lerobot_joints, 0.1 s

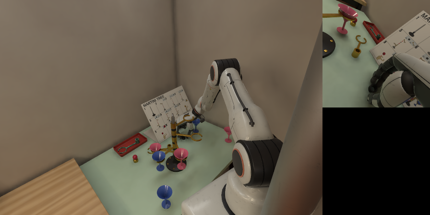R joints 30 60 81 43 54 -135, 675 -197 22, 2 2 -100, 69 72 3, 27, tips 22 41 177, 33 89 178, 9 89 178, -14 57 94, -30 56 84. Torso joints 576. Base. Camera -106 367 790, 78 -41 -48, -51 -86 -9
{"j1.pos": 30.5, "j2.pos": 59.7, "j3.pos": 80.7, "j4.pos": 43.5, "j5.pos": 53.7, "j6.pos": -135.1, "grip.pos": 19, "thumb_x.pos": 21.7, "thumb_y.pos": 41.2, "thumb_z.pos": 177.0, "index_x.pos": 33.4, "index_y.pos": 89.4, "index_z.pos": 178.4, "middle_x.pos": 8.5, "middle_y.pos": 88.8, "middle_z.pos": 178.3, "ring_x.pos": -14.0, "ring_y.pos": 56.8, "ring_z.pos": 93.6, "little_x.pos": -30.1, "little_y.pos": 55.7, "little_z.pos": 84.2, "t1.pos": 576.2, "forward.pos": 0.0, "left.pos": 0.0, "turn_left.pos": 0.0}

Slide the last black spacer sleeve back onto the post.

{"j1.pos": 30.5, "j2.pos": 60.0, "j3.pos": 80.7, "j4.pos": 44.0, "j5.pos": 53.9, "j6.pos": -135.7, "grip.pos": 4, "thumb_x.pos": 21.8, "thumb_y.pos": 49.3, "thumb_z.pos": 176.9, "index_x.pos": 33.3, "index_y.pos": 84.6, "index_z.pos": 178.2, "middle_x.pos": 8.5, "middle_y.pos": 83.6, "middle_z.pos": 178.3, "ring_x.pos": -14.1, "ring_y.pos": 57.5, "ring_z.pos": 93.4, "little_x.pos": -30.2, "little_y.pos": 56.0, "little_z.pos": 84.2, "t1.pos": 576.0, "forward.pos": 0.1, "left.pos": -0.1, "turn_left.pos": 0.0}
